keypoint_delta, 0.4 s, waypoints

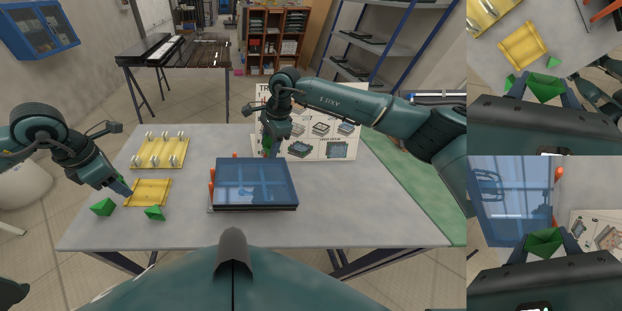R 115 369 405, -4 100 -1, -24 0 97, 58. L -293 366 259, 12 98 13, 71 0 -71, 58. Base. Head 0 45. Camera 549, 0 71 71, 100 0 0

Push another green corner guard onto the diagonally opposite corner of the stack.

R583507532516500519488500481 L587537483492500509510500491 B500500500
